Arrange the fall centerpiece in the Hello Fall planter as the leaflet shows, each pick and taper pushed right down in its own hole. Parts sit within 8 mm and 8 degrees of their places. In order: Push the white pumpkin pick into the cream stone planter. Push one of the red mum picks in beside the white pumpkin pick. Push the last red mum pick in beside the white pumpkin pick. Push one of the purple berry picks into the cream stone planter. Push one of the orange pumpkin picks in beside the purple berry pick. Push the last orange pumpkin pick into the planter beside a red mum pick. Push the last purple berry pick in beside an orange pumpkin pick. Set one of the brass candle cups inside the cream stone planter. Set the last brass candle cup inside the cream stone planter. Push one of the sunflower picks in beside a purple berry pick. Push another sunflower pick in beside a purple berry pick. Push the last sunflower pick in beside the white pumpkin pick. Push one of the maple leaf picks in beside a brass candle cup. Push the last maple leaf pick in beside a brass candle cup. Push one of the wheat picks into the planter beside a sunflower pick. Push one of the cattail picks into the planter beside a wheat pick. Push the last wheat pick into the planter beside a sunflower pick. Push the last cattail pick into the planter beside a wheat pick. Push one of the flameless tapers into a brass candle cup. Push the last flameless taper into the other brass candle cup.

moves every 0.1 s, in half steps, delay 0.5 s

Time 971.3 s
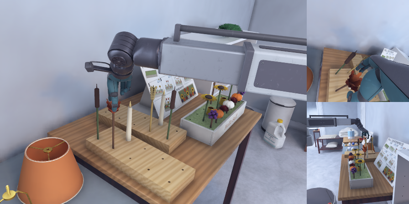C525 R474593435501600500480500598060t515510622i524585623m506585623r491531578l482532570e507542403

Rt500505500i500492500m500493500
Rt500509500i500490500m500490500l500500501
Rt500510500i500490500m500489500
Rt500509500i500490500m500489500
Rt500498500i499500500m500501500
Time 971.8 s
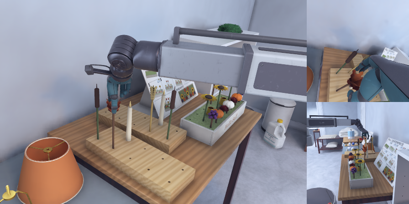C525 R474594435500600500480500598057t515510622i524581623m506583623r491531578l482532570e507542403

Rt501499499r500500497l501500498
Rr500499496
Rt501505499i500495499m500496499l501500497
Ri500495500r500499497
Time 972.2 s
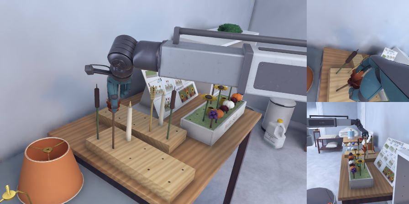C525 R474593435500600500480500598039t515517622i524571623m506571623r491531578l481532570e507542403

Rt500504500
Rm500499500r500500498
hold
R500494500
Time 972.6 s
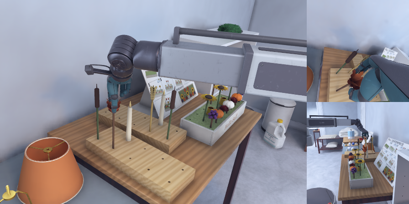C525 R474594435500600500480500598041t515516622i523572623m506573623r491531575l482532568e507542403

R500486500
R499472503
R500458504
R501448511
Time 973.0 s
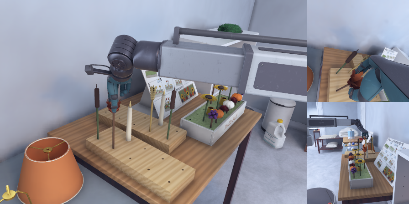C525 R474594435500600500480500598040t515516622i524570623m506570623r491530574l482532566e507542403

R504444521
R506448539500498500500
R511458557
R517468579500498500500
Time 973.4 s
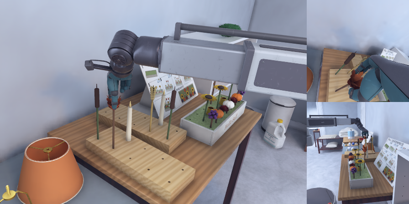C525 R474588436500600500480500598039t515516622i523570623m506570623r491530574l482532566e508537403

R521478590
R529484597500498500500
R541488598502496499500
R552490595
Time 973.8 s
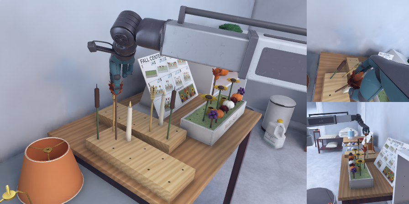C525 R475578441500600500479500598039t515516622i523570623m506570623r491530574l482532566e508530406

R560490588501498502500t501504500m500499500
R571488583501498502500
R581488576502496499500
R584488565502496499500
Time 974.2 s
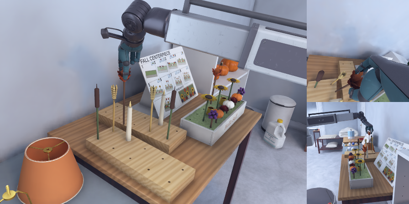C525 R482573463501600499477501597038t515517622i523570623m506570623r491530574l482532566e514525426

R591488559
R593488556500498500500
R593490551500496500500
R597490550
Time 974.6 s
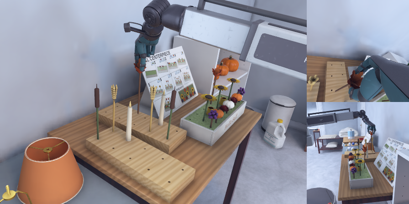C525 R496571480500600500475500597038t515517622i523570623m506570623r491530574l482532566e528523441

R597490550502498499500
R596490548501498497500
R596490548499496498500
R596490548
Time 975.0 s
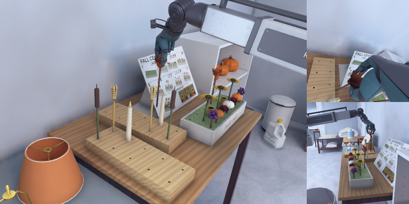C525 R516568492499600500473500596038t515517622i523570623m506570623r491530574l482532566e546521450

R593490547502498499500
R588492545502498499500
R579494541
R570500536499498498500
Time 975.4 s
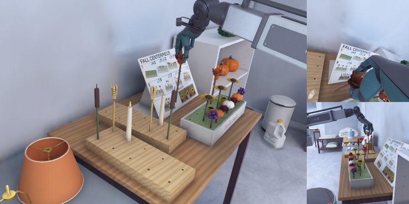C525 R537566503500600500470500595037t515518622i523570623m506570623r491530574l482532566e565520458

R557508529
R545518522502498499500
R531524518
R519528511
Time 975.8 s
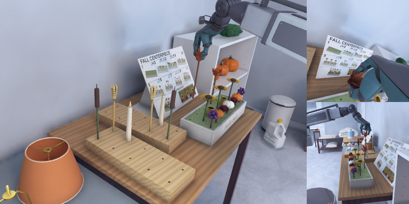C525 R554565511499600500469500595037t515518622i523570623m506570623r491530574l482532566e578519464

R510528506499500498500
R504522503t501505499i500496499m500497499
R500514500
hold
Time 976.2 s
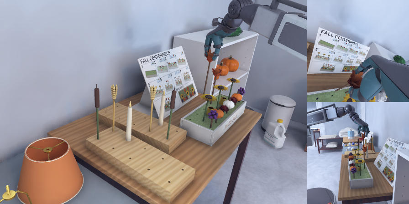C525 R567568518499600500467500594037t515518622i523570623m506570623r491530574l482532566e590521470

R497502499
hold
hold
hold
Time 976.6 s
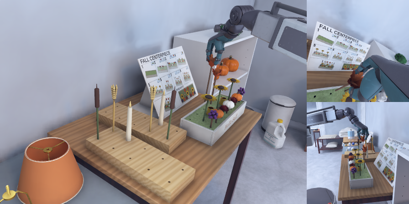C525 R568572519500600500467500594036t516518622i524569623m506569622r491530574l482532566e591524471

hold
hold
R496500497
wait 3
R496508493
R495516485
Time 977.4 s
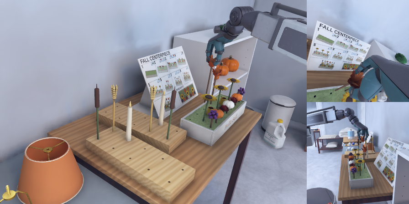C525 R568573518500600500467500594035t516519622i524568623m506568622r491530574l482532566e591525470

R495520480t500504500m500499501
R495520482
R497520490
R499520498
R499520503
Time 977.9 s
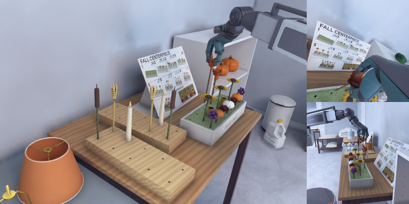C525 R568573518500600500467500594034t516519622i524568623m506568622r491530574l482532566e591526470

R497516504
R498510501
Rt500504499i500497500m500498499
hold
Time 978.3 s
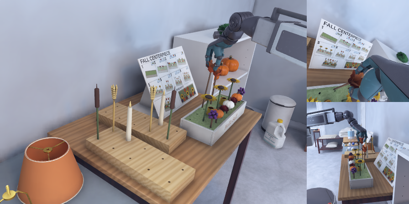C525 R568577514500600500467500594034t516519622i524568623m507568623r491530574l482532566e591529467

hold
hold
R498492501
R498484501
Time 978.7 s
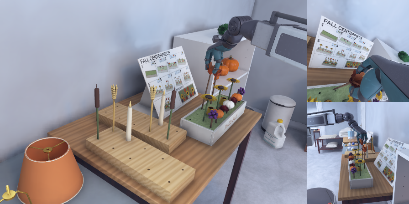C525 R568581515500600500467500594032t516521622i524567623m506568623r491530574l482532566e591532467

R501478502
R505476502
R508474503
R510478502
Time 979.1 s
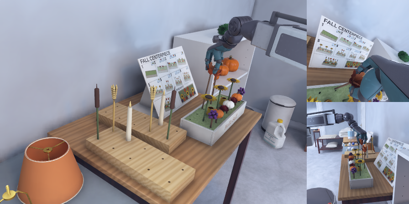C525 R568581515500600500467500594031t515520622i524566623m507567623r491530574l482532566e591532467

R505486502
R501494502
hold
R497500499
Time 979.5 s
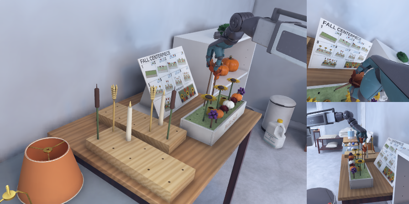C525 R569577515500600500467500594031t515521622i524566623m507567623r491530574l482532566e592528467

hold
hold
hold
R494510496
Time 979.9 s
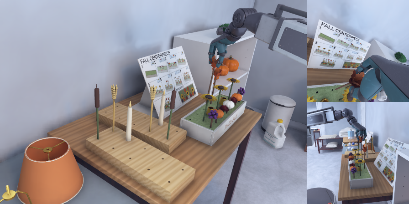C525 R571573516500600500467500594031t515521622i524566623m507567623r491530574l482532566e593526468

R489518492
R487522493
R490522494
R495520498
R496518502
R498518505
